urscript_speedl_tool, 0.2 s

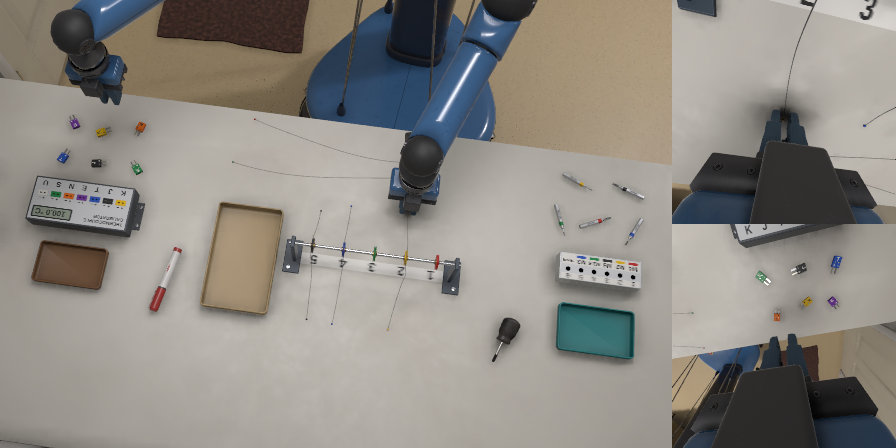R -426 1335 698, 0 100 0, -99 0 14, 13. L 167 1483 522, -1 100 -8, -99 0 14, 13. Camera 2278, 1 95 31, 100 -1 0

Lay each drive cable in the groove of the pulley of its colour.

speedl(in_tool([0.000, 0.000, 0.000, 0.00, 0.00, 0.00]), a=5) # right
rq_move(221) # right
speedl(in_tool([0.006, 0.000, -0.065, 0.00, 0.00, 0.00]), a=5) # left
rq_move(221) # left
